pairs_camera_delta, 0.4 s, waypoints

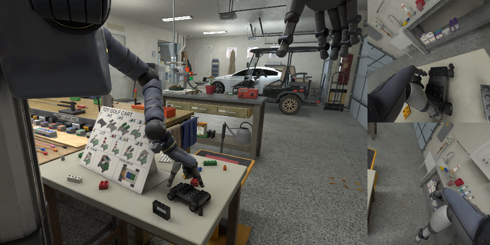R 218 -126 381, -1 97 25, 92 -9 39, 96, tips 15 -12 123, 21 106 124, 4 106 125, -13 107 122, -28 104 102. L 8 219 763, 0 97 25, -100 -1 3, 71, tips 15 12 123, 15 -105 124, 7 -43 74, -10 -40 66, -22 -39 59. Base. Camera 458, 1 -97 -25

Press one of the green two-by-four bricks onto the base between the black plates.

L: position x=+8 y=-39 z=+2 rotation rx=+2.3 ry=-3.8 rz=+2.0 grip=-14 thumb thumb_x=+0 thumb_y=-10 thumb_z=+2 index index_x=+0 index_y=+9 index_z=+1 middle middle_x=+0 middle_y=+0 middle_z=+0 ring ring_x=+0 ring_y=+0 ring_z=+0 little little_x=+0 little_y=+0 little_z=+0 | base forward=+0 left=+0 turn_left=+0.0
